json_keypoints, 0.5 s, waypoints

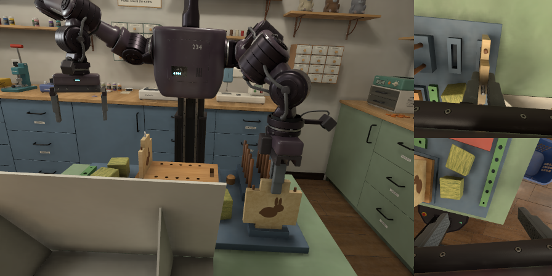R 460 -275 215, 0 0 -100, 35 -94 0, 110. L 678 240 144, 0 0 -100, 100 0 0, 12. Base. Camera 1146 89 409, -94 0 -33, -2 100 5
{"right": {"points": [460.3, -274.7, 335.3, 437.2, -214.2, 215.2, 482.9, -335.9, 215.5]}, "left": {"points": [678.1, 239.9, 264.4, 693.4, 239.9, 144.4, 661.8, 240.0, 144.5]}, "base": [0.0, 0.0, 0.000]}

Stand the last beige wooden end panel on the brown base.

{"right": {"points": [459.7, -275.6, 334.8, 460.2, -210.7, 214.7, 458.4, -340.7, 214.8]}, "left": {"points": [638.9, 219.4, 310.8, 647.9, 216.7, 190.7, 628.2, 221.9, 190.9]}, "base": [0.0, 0.1, 0.000]}
